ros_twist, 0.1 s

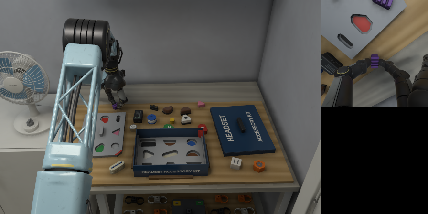R 880 -178 42, 0 0 -100, 84 55 0, 17, tips 0 -20 175, 30 126 156, 0 20 179, -30 126 155. Base. Camera -302 -151 943, 77 -15 -63, -22 -98 -3

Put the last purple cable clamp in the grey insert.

twist: {linear: {x: -0.025, y: 0.017, z: 0.100}, angular: {x: 0.00, y: 0.00, z: 0.09}}
gripper: {position: 0.002}
thumb: {thumb_x: 0.000, thumb_y: 0.000, thumb_z: 0.000}
index: {index_x: 0.000, index_y: 0.000, index_z: 0.000}
middle: {middle_x: 0.000, middle_y: 0.000, middle_z: 0.000}
ring: {ring_x: 0.000, ring_y: 0.000, ring_z: 0.000}
cmd_vel: {linear: {x: 0.000, y: 0.000}, angular: {z: 0.00}}
